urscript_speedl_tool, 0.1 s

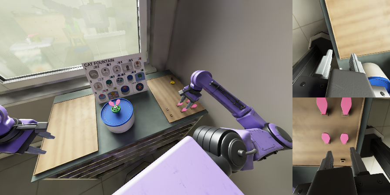R 255 521 381, -9 100 -3, 55 3 -84, 43. L -401 415 106, 0 100 0, 2 0 100, 44. Base. Head -32 50. Camera 612, 0 77 64, 100 0 0

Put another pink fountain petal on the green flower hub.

speedl(in_tool([0.029, 0.010, 0.128, 0.01, -0.02, 0.38]), a=5) # right
rq_move(138) # right
speedl(in_tool([0.000, 0.000, 0.000, 0.00, 0.00, 0.00]), a=5) # left
rq_move(135) # left
set_base([0.000, 0.000, 0.00])
set_head([0.00, 0.00])
